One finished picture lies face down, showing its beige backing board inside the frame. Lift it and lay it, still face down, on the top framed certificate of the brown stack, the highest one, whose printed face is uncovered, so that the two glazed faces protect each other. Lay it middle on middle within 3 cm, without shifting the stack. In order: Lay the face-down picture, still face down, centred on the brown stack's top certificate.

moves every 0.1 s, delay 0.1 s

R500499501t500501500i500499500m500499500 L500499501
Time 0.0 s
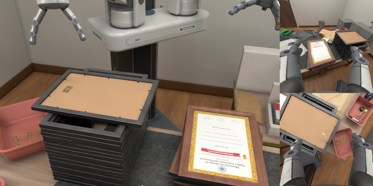C534 R434585450508591460403497474126t500425646i512574647m488574647e440540495 L591575469444533424418491556126t500575645i512426647m488426647e609560535

R498499501500501497500t500509500i500491500m500491500
R496500501500504492500t500512500i500488500m500488500
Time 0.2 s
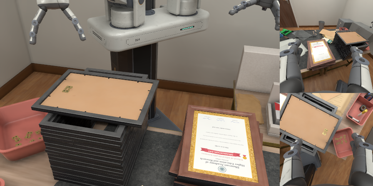C534 R434585450508591460403497474126t500426646i512573647m488573647e440540495 L591575469444533424418491556126t500575645i512426647m488426647e609560535

R493500502500506488500t500511500i500489500m500489500
R491501502500507485500t500508499i500490499m500490499
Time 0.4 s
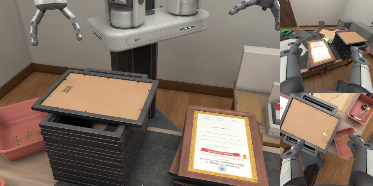C534 R433585450514590459403505478112t500435646i512564647m488564647e438540495 L591575469444533424418491556126t500575645i512426647m488426647e609560535

R490501502501507483500t500507500i500489500m500489500
R490501502501507483500t500506500i500489500m500489500
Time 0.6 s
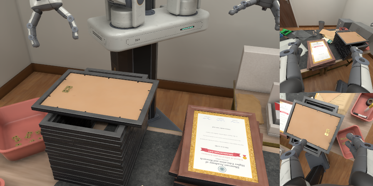C534 R431585451522588459403516483102t500439646i512558647m488558647e433541495 L591575469444533424418491556126t500575645i512426647m488426647e609560535

R490501503500508483500t500506500i500488500m500488500
R490501503500508483500t500507500i500489500m500489500
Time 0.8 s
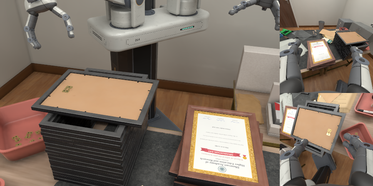C534 R429586451531585458405529489092t500443646i512552647m488552647e426542495 L591575469444533424418491556126t500575645i512426647m488426647e609560535

R490501503501507482500t500508500i500489500m500489500
R490501502501507482500t500508500i500495500m500495500
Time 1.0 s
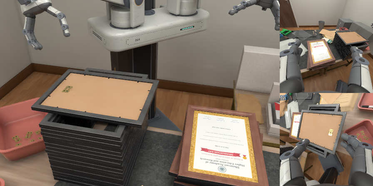C534 R427586451539581456409541494081t500447646i512545647m488545647e421544496 L591575469444533424418491556126t500575645i512426647m488426647e609560535

R490501502500508483500t500508500i500496500m500496500
R490501502500508483500t500509500
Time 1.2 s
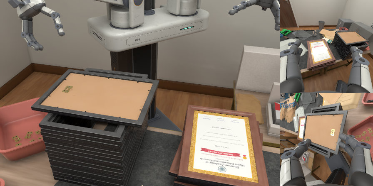C534 R425586452549574453417556501071t500453646i512541647m488541647e412548497 L591575469444533424418491556126t500575645i512426647m488426647e609560535

R490500503501507483500t500501500i500496500m500496500
R490501503501507483500t500512499i500486498m500486498
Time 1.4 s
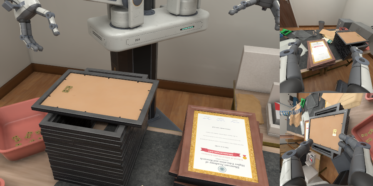C534 R423587452554569451423564505067t500456646i512540647m488540647e409550498 L591575469444533424418491556126t500575645i512426647m488426647e609560535

R490501502500508483500t500502500i500498500m500498500
R489501502500508483500t500515498i500492499m500492499
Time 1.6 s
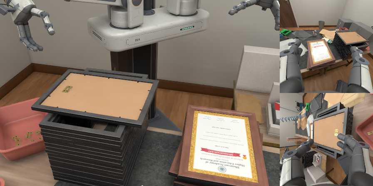C534 R421587452560562449432573509057t500460646i512534646m488534646e404553499 L591575469444533424418491556126t500575645i512426647m488426647e609560535

R489501503501507483500t500498500i500507501m500507501
R489500503501507483500
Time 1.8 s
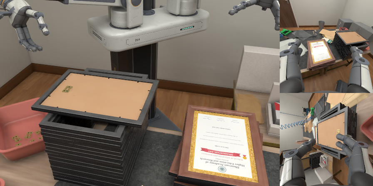C534 R418587452565552445446583514050t500466645i512533646m488533646e398559501 L591575469444533424418491556126t500575645i512426647m488426647e609560535

R489500503500507483500
R490501502500507483500i500503500m500503500
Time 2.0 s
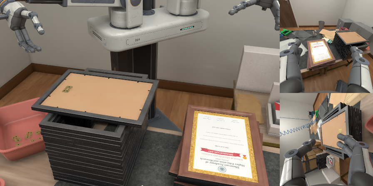C534 R417587453568546442455588517059t500462645i512537647m488537647e396561502 L591575469444533424418491556126t500575645i512426647m488426647e609560535

R491501502501506485500
R492500502501505488500
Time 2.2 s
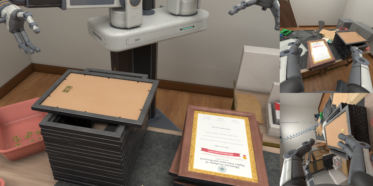C534 R414587453570537439467593519062t500460645i512539647m488539647e393566504 L591575469444533424418491556126t500575645i512426647m488426647e609560535

R495499502500503492500
hold
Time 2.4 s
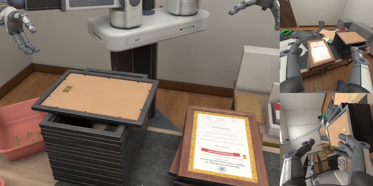C534 R413587453571532437476595521062t500460645i512539647m488539647e391569505 L591575469444533424418491556126t500575645i512426647m488426647e609560535

hold
hold
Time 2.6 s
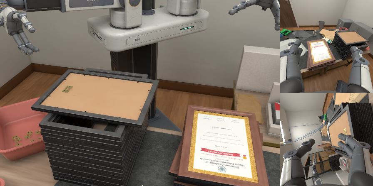C534 R412587453571531436477595521062t500460645i512539647m488539647e390570506 L591575469444533424418491556126t500575645i512426647m488426647e609560535

hold
hold
R501498501
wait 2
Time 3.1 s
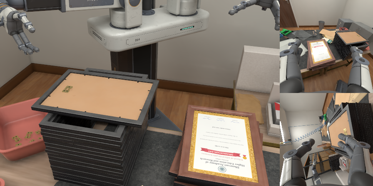C534 R413587453571531436477595521062t500460645i512539647m488539647e390570506 L591575469444533424418491556126t500575645i512426647m488426647e609560535

hold
R500501501 L501501501
R501507501e501508501 L501507501e500508500
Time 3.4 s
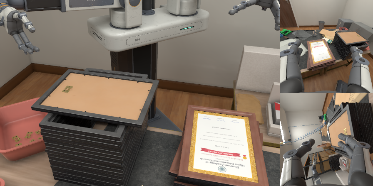C534 R413587453571531436477595521062t500460645i512539647m488539647e390570506 L591575469444533424418491556126t500575645i512426647m488426647e609560535

R501515501e501516501 L500515501e500516500
R500521500e500522500 L500521500e500522500
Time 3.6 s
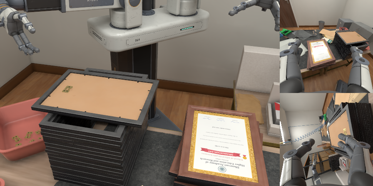C534 R413589453571531436477595521062t500460645i512539647m488539647e390571506 L591577469444533424418491556126t500575645i512426647m488426647e609562535

R500524500e500524500 L500524500e500524500
R500522501e501523501 L500522501e500523500
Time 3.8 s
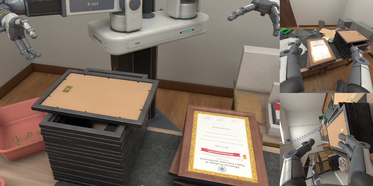C534 R413594453571531436477595521062t500460645i512539647m488539647e390576506 L591581469444533424418491556126t500575645i512426647m488426647e609566535

R501520501e501521501 L500520501e500521500
R500518501e501520501 L501519501e500520500
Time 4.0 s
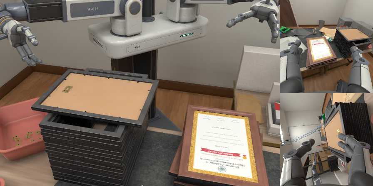C534 R413599453571531436477595521062t500460645i512539647m488539647e390581506 L590587469444533424418491556126t500575645i512426647m488426647e609572535

R500518501e500520500 L501519501e500520500
R500520501e501521501 L501520501e500521500
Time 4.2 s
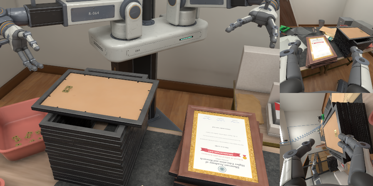C534 R413605453571531436477595521062t500460645i512539647m488539647e390588506 L591592469444533424418491556126t500575645i512426647m488426647e609578535

R501520501e501522500 L500520500e500521500
R501517500e501519500 L500517500e500518500
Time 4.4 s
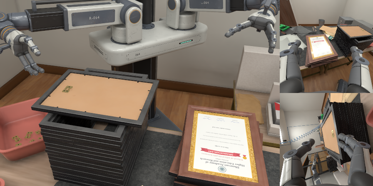C534 R413608453571531436477595521062t500460645i512539647m488539647e390590506 L591596469444533424418491556126t500575645i512426647m488426647e609581535

R500509500e500512500 L500509501e500511499
R500502501
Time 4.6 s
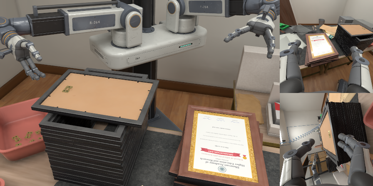C534 R413612453571531436477595521062t500460645i512539647m488539647e390595506 L591600469444533424418491556126t500575645i512426647m488426647e609585535

hold
hold
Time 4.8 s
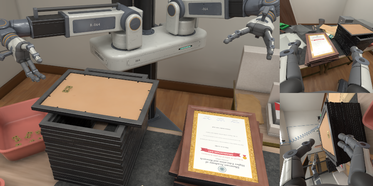C534 R413613453571531436477595521062t500460645i512539647m488539647e390596506 L590601469444533424418491556126t500575645i512426647m488426647e609586535

hold
hold
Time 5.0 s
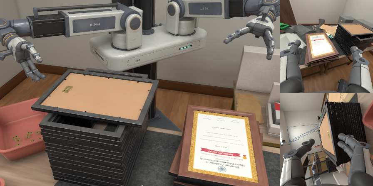C534 R413613453571531436477595521062t500460645i512539647m488539647e390596506 L591601469444533424418491556126t500575645i512426647m488426647e609586535

R504511499498499497500t500505500i500495500m500495500
R507522497495497493500
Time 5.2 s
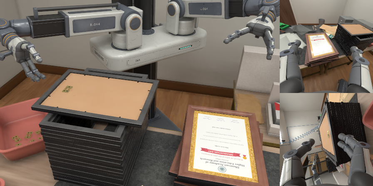C534 R413613453571530436477595520062t500460645i512539647m488539647e390596506 L591601469444533424418491556126t500575645i512426647m488426647e609586535

R509523495492495490500t500505500i500495500m500495500
R510519494490493489500t500505500i500495500m500495500
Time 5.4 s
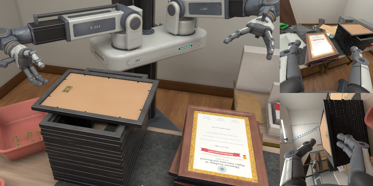C534 R415619452574523437483597515055t500464646i512535647m488535647e390602505 L591601469444533424418491556126t500575645i512426647m488426647e609586535

R513515492490493488500t500505500i500495500m500495500
R516512489491494489500t500505500i500495500m500495500
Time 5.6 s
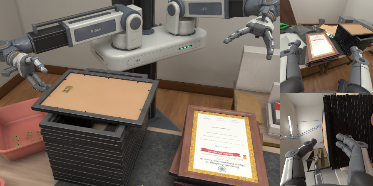C534 R417623451579511440491599507050t500466646i512533647m488533647e389611503 L590601469444533424418491556126t500575645i512426647m488426647e609586535

R522507486495496493500t500505500i500494500m500494500
R526504483498498497500t500505500i500494500m500494500
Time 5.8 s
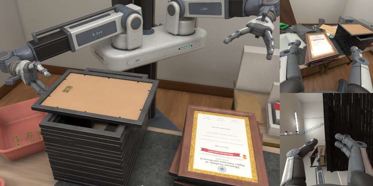C534 R421625448582501443499600501044t500469646i512530647m488530647e390619499 L590601469444533424418491556126t500575645i512426647m488426647e609586535

R524501485t500505500i500494500m500494500
R518500488t500505500i500494500m500494500
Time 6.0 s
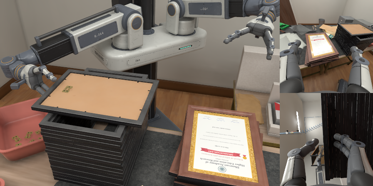C534 R428626444583500444501600500036t500473646i512526647m488526647e396622494 L591601469444533424418491556126t500575645i512426647m488426647e609586535

R510499494t500505500i500494500m500494500
Rt500505500i500494500m500494500
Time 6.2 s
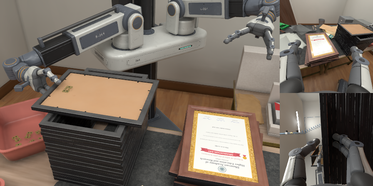C534 R430626442583500444500600500030t500475646i512523647m488523647e398622493 L591601469444533424418491556126t500575645i512426647m488426647e609586535

Rt500505500i500494500m500494500
Rt500505500i500494500m500494500
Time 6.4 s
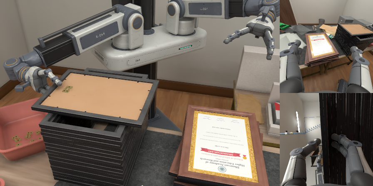C534 R430626442583500444500600500025t500478646i512520647m488520647e398622493 L590601469444533424418491556126t500575645i512426647m488426647e609586535

Rt500505500i500494500m500494500
Rt500505500i500494500m500494500
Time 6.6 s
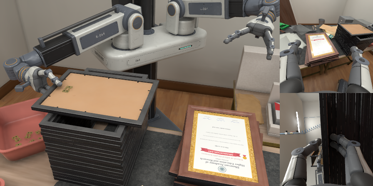C534 R430626442583500444500600500019t500481646i512517647m488517647e398621493 L591601469444533424418491556126t500575645i512426647m488426647e609586535

R501499500t500505500i500494500m500494500
Rt500505500i500494500m500494500
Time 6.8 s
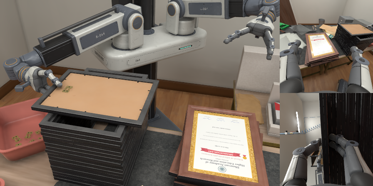C534 R430626442583500444500600500013t500484646i512513647m488513647e398621493 L591601469444533424418491556126t500575645i512426647m488426647e609586535

Rt500505500i500494500m500494500
Rt500505500i500494500m500494500
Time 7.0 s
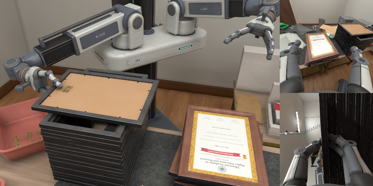C534 R431626442583500444500600500007t500486646i512510647m488510647e399621493 L591601469444533424418491556126t500575645i512426647m488426647e609586535

R500497501t500503500i500495500m500495500
R500490501t500512494i500490495m500491495
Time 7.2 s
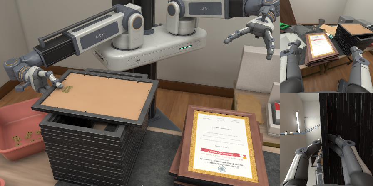C534 R431626442583500444500600500002t500488646i512508648m488507647e399621493 L591601469444533424418491556126t500575645i512426647m488426647e609586535

R500481501t500523487i500481489m500482490
R501472501t500531479i500474483m500475484
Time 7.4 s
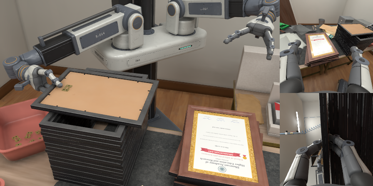C534 R430623442583500444500600500000t500490645i512507647m488506647e399620493 L590601469444533424418491556126t500575645i512426647m488426647e609586535

R501465501t500529480i500476485
R500459501t500530480i500476486m500475485
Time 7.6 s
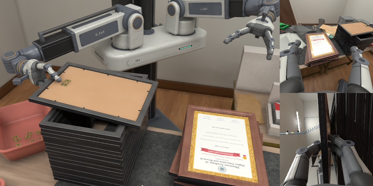C534 R431617442583500444500600500000t500491644i512505646m488506646e399616493 L590601469444533424418491556126t500575645i512426647m488426647e609586535

R500456501t500529481i500477487
R500459501
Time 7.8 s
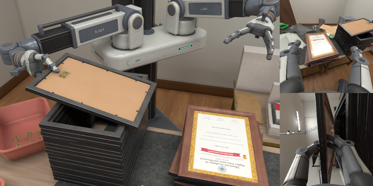C534 R430608442583501444499600500000t500491644i512505645m488507646e399609493 L590601469444533424418491556126t500575645i512426647m488426647e609586535

R501466501
R501479501
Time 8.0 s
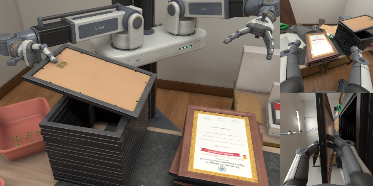C534 R430599442583501444499600501000t500491644i512505645m488507646e399599493 L591601469444533424418491556126t500575645i512426647m488426647e609586535

hold
R500498501
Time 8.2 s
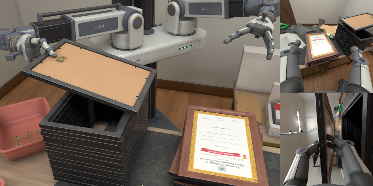C534 R431597442583501444499600501000t500491644i512505645m488506646e399597493 L591601469444533424418491556126t500575645i512426647m488426647e609586535

hold
hold
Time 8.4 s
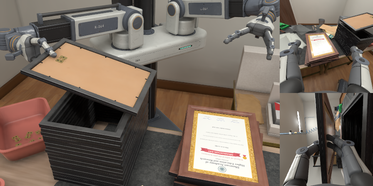C534 R430597442583501444499600500000t500491644i512505645m488506646e399597493 L590601469444533424418491556126t500575645i512426647m488426647e609586535

hold
R512499493499502498500
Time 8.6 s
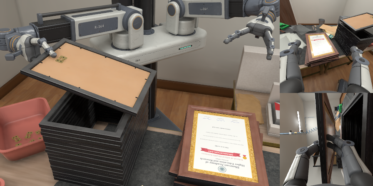C534 R430597442583501444499600500000t500491644i512505645m488507646e399597493 L590601469444533424418491556126t500575645i512426647m488426647e609586535

R524500484499505498500
R534501478500507499500
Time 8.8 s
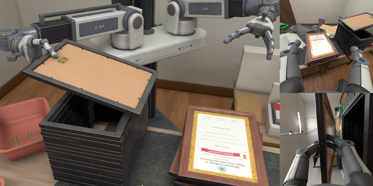C534 R434597439581500442500600500000t500491644i512505645m488507646e401598492 L590601469444533424418491556126t500575645i512426647m488426647e609586535

R539502475500508499500
R543502472499509499500
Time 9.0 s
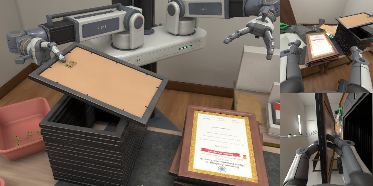C534 R441598434578501438499600501000t500491644i512505645m488507646e408598491 L591601469444533424418491556126t500575645i512426647m488426647e609586535

R545501471499510498500
R545501471500510498500
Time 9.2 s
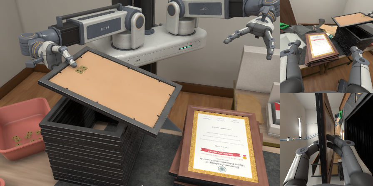C534 R453599426573501431500600500000t500491644i512505645m488507646e424599488 L590601469444533424418491556126t500575645i512426647m488426647e609586535

R545501471500510499500
R546502471499510499500
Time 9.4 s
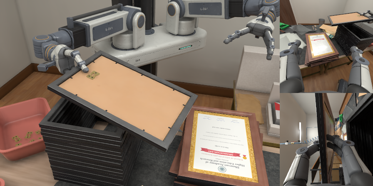C534 R460600421569501427500600501000t500491644i512505645m488506646e429600487 L591601469444533424418491556126t500575645i512426647m488426647e609586535

R547501472499511499500
R547501474500511499500
